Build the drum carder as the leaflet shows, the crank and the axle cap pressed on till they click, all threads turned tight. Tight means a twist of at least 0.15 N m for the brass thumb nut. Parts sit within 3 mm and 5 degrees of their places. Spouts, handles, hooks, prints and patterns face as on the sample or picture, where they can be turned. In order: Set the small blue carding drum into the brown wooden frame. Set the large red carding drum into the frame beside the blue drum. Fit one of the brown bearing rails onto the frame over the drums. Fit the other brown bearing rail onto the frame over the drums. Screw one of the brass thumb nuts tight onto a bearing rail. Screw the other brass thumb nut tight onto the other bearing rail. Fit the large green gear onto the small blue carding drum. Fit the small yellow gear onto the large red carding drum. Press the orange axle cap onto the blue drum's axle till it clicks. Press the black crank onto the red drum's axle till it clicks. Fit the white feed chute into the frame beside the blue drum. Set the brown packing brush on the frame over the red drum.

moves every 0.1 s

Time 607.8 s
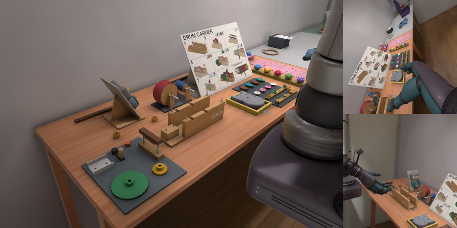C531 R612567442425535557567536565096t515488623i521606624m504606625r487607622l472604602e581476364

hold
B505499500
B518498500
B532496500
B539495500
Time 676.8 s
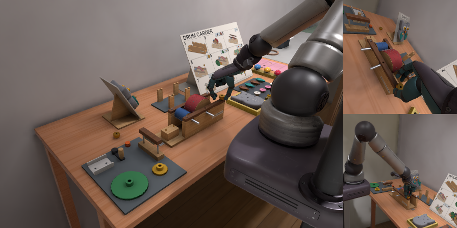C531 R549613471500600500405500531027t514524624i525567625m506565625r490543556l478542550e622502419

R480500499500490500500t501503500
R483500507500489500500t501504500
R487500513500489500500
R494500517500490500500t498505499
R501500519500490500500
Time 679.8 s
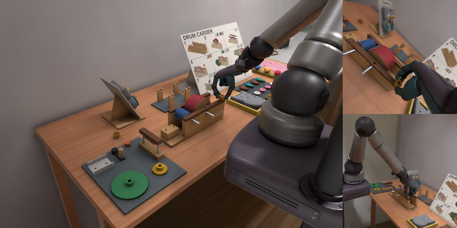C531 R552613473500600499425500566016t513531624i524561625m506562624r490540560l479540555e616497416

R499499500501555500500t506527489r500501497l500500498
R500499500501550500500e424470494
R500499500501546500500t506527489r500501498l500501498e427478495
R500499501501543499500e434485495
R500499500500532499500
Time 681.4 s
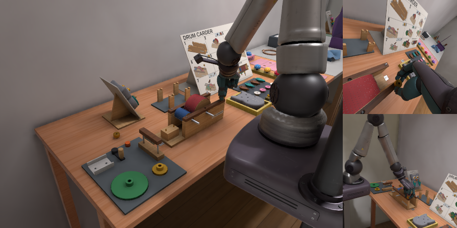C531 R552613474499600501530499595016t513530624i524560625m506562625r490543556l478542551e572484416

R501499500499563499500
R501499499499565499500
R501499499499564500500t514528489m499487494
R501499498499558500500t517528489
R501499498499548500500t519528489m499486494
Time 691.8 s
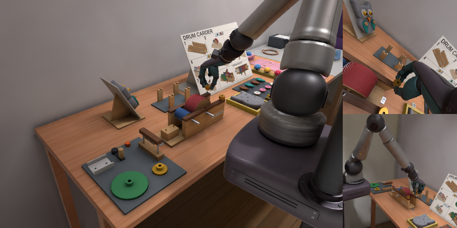C531 R540609488500600500432500574017t515531624i524564625m507561625r490543556l478542551e597491423

hold
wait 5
R499499498
hold
hold
hold
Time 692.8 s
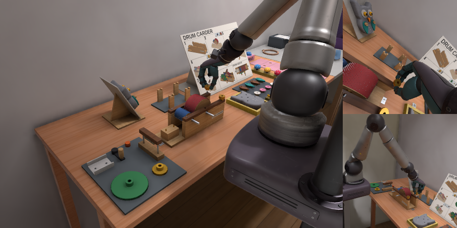C531 R540609488500600500433500574017t515531624i524564625m507561625r490543556l478542551e596491423

R501500499
R501503499
R500506499
R500509500
R500509500
hold
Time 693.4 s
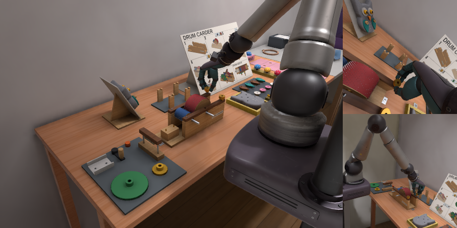C531 R540611488500600500432500574017t515531624i524564625m507561625r490543556l478542551e597493425

hold
hold
R500500499500510500500t502515496i499492498m499494498
R500500498500520500500t502517494i499491497m499493497
R500500498500529499500
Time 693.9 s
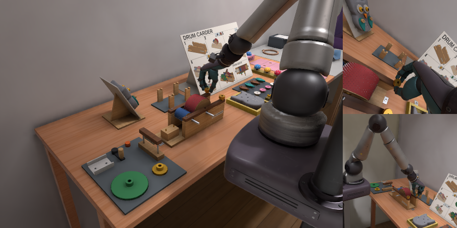C531 R540612488500600500437500577017t515531624i524564625m506561625r490543556l478542551e592491425

R500500498500532499500t503520494i498489497m500492497e433483485
R500500499500534500500t504522492i498488496m500490496
R500500499500534500500t504524491i498487496e434492482
R500500499500533499500e436496481
R500499499501532499500
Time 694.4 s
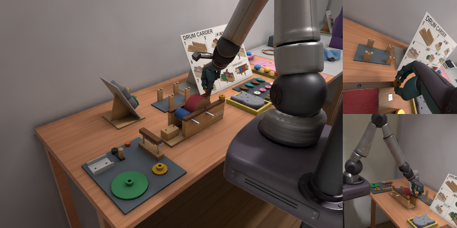C531 R540612487500600500483500599015t514531624i524563625m506560625r490543556l478542551e565486418

R500499500501532499500t505524491e453502486
R500499500501536500500
R500499500500540500500
R500500499499541500500
R500500499499540500500
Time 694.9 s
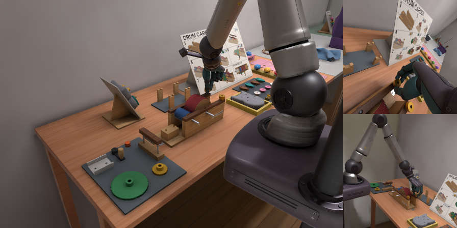C531 R540612487500600501530499595015t514531624i524562625m506560625r490543556l478542551e551487415

R500500499499532500500
hold
hold
R500500499500502500500
Rt505522492i498489496m500492496
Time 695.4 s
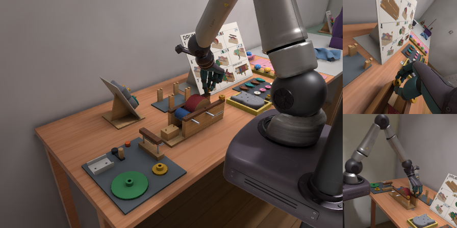C531 R540612487500600500561500580015t514531624i524563625m506560625r490543556l478542551e548489417

Rt505517494i498491497m500494497
R501500500t503513496i498493498m500496498
R501500502t501505499i499497499m500498499
R501500504500499500500t499499500i500501500m500501500
R498500509500496500500t499498500i501503500m500503500
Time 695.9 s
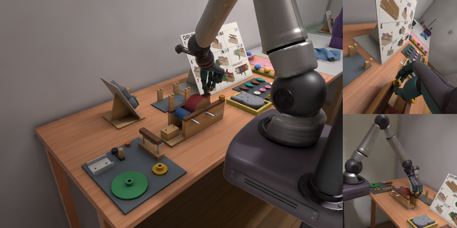C531 R540612487500600500561500580019t514529624i524563625m506561625r490543556l478542551e548489417

R495500513500492500500t500498499i501504500
R496500517500489500500i500501500
R500500518500488500500
R507500515500488500500t502505500
R512499512500488500500
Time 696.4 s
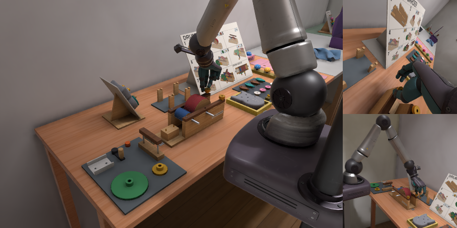C531 R538612493500600500549500587027t516522624i524565625m506564625r490543556l478542551e549490420

R516499506500488500500t499507499
R518500501500488500500t496507499
R517500493500487500500t493505499
R514500488500487500500t490500500
R507500483500487500500t492495500
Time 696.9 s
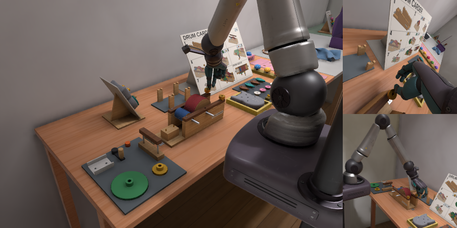C531 R544612494500600500532500595015t515535623i524565625m506564625r490543556l478542551e553488419

R499500483500487500500t495493501
R492500485500488500500t498493501
R488500488500488500500t501495501
R485500493500488500500t503497501m500502500
R483499498500488500500t504497501
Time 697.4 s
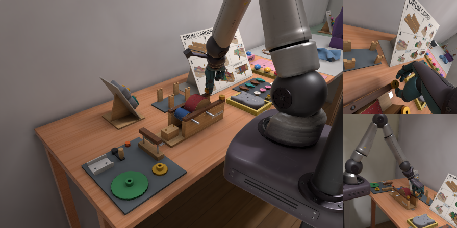C531 R541612489500600500515500599023t510527624i524565625m506564625r490543556l478542551e552487415

R483500505500488500500t505498501
R486500511500488500500t505500500
R492500515500488500500t505502500
R498500516500488500500t503505499
R505499515501488500500t501506499
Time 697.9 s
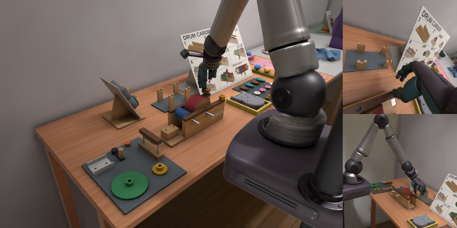C531 R535613492500600499496501600029t517522625i524565625m506566625r490543556l478542551e552488417

R511499512500488500500t499507499
R516499508500488501500t497506499
R519499502500488500500t493504499
R518499494500487500500t490499500
R514499488501487500500t490494501
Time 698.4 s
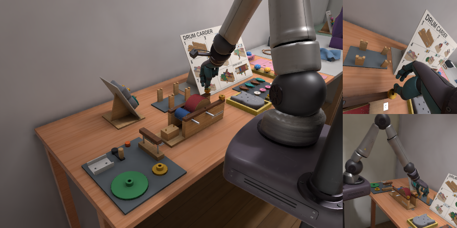C531 R539613496501600499481501598015t519536622i524565625m506566625r490543556l478542551e566488423

R507500483500487501500t493491502
R501500481500488501500t497491502
R494499482500488501500t499493501
R488499484500488500500t503498500i500501500r500498504l500498504
R484499490500488500500t504501500r500499503l500499503
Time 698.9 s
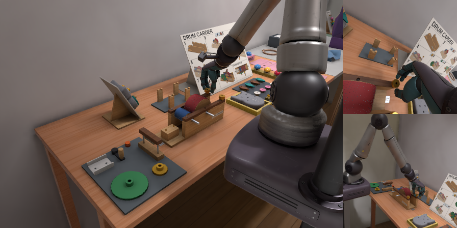C531 R540613488500600500461500592025t511525624i524565625m506566625r490543557l478541552e580488423

R481500496500488500500t504502500r500498506l501498505
R481500504500488500500l501499504
R484500510500488500500r500500503l501499504
R490499515500488500500t502503500r500500502
R497499518500487501500t501504500r500500502
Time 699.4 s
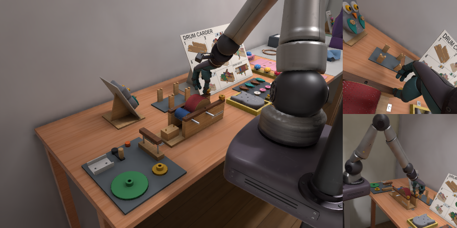C531 R533613490501600500445501584026t516525624i524566625m506566625r490541563l479539558e580490426

R505499517500488501500t500504500
R512500515501488501500t497504500
R517500508501488500500t494501500
R520500501501488500500t494498500
R519500493500487500500t495495500r500499500
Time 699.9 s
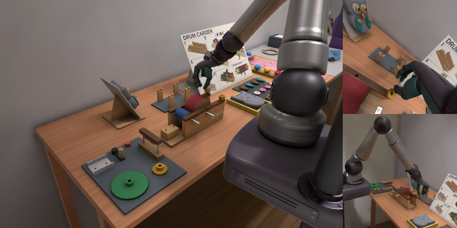C531 R535613495500600500432500574017t516534624i524566625m506566625r490541564l479539559e589494430

R515500486500487500500t497493501
R508500481500487500500t499494501
R502499479500488500500t501497500
R495499480500488500500t502500500r500500501
R489500483500488500500m500501500l500500501
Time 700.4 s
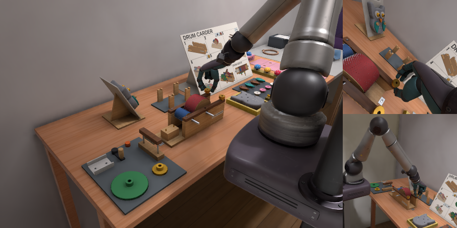C531 R539613488501600500419500559024t514527624i524566625m506566625r490540565l479539559e598495428

R483500488500488500500r500500501
R480500493499488501500t502501500
R481500501500488501500t502502500
R483500508500488500500
R489500514500488500500t501504499
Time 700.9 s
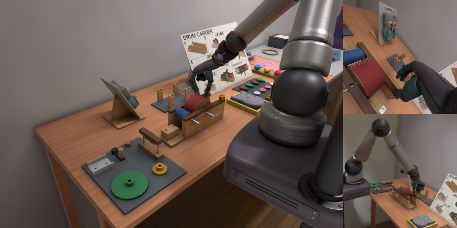C531 R532613486500600500410500543027t517525625i524566625m506567625r490540565l478539559e597497431

R496500517500488500500t499505499
R505500517500488500500t496504499
R511499515500488500500
R517500509500488500500t494497501
R520500502500487500500t496495501
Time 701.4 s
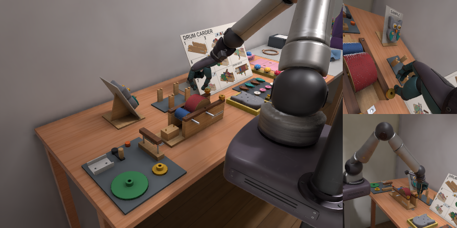C531 R533613493501600500404501526018t515533623i524566625m506567625r490540565l478539559e598502436

R520500493500487500500t497494501
R517499487500488500500t499494501
R511499481500488500500t501496501
R504500479500488500500t502499500
R497500479500488500500t502500500
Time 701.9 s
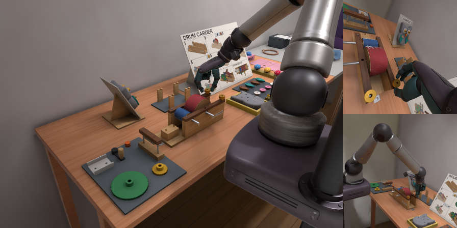C531 R539613488501600500400501508025t513527624i524566625m506567625r490540565l478539559e603503435

R490500481500488500500
R485500486500488500500t502501500
R482499492500487500500t502502500
R481499500500487500500
R483499507500488500500t500504499
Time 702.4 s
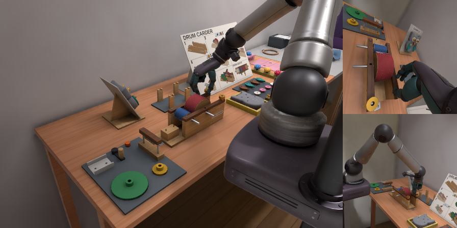C531 R533613483501600500401501490026t517525625i524566625m506567625r490540565l478539559e602504437

R489500513500488500500t499504499
R496500517500488501500t496503499
R504500517500488500500t494500500
R511500515501488500500t494497501
R517500510501488500500t496494501
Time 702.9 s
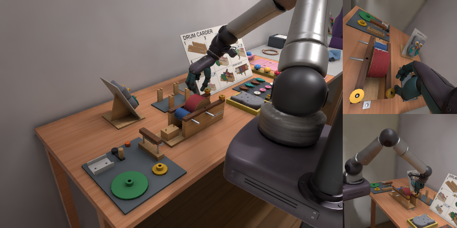C531 R531613488500600500403500474018t516533623i524566625m506567625r490540565l478539559e599509443

R521500503500488500500t498493501
R521500496500488500500t500493501
R518500490500488500500t501494501
R512500490t502495501
Rt502500500
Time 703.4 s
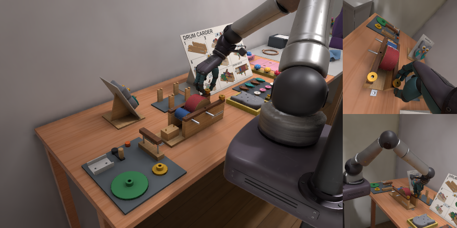C531 R539613488500600500410500456026t513525624i524566625m506567625r490540565l478539559e602511443

R502499497500499500500t502502500
hold
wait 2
R500499500500501500500t500505500i500496500m500496500
R500500500500502500500
R500500500500503500500t500504500i500496500m500496500
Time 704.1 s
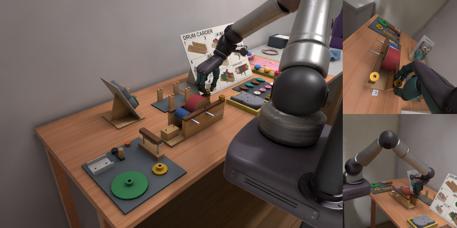C531 R540613487500600500410500456020t515529624i524564625m506564625r490540565l478539559e603511443

R500500499500505500500t500504499i499498499m500498499
R500499499500514500500t501514495i499494498m500494497r500500498l501500498
R500499499500525500500t502524491i498489496m499489495r500500497
R500499499500540500500t503527489i498487496m499488495r500500497l501501497
R500499499501552500500r500500497
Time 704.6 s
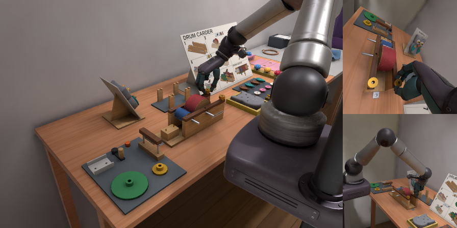C531 R540613487500600500403500474016t515531624i524563625m506563624r490540563l479539558e604507439

R500499499501560500500r500500497l501500498
R500499500501563500500r500500497l500500498
R500499500500563500500l500500498
R500499500500562500500t506526490m500488495r500501497l500500498
R501499501501556500500
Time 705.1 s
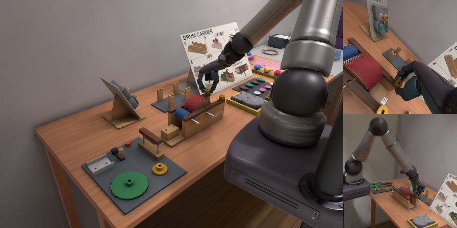C531 R539613487500600499424501565015t510532623i524561625m506563625r490540559l479540554e597495428

R501499501501547499500t510526490r500501498l500501498
R502498501501531499500
Rt513526490m499487494r500501499
hold
Rt514527489r500501499l500501499
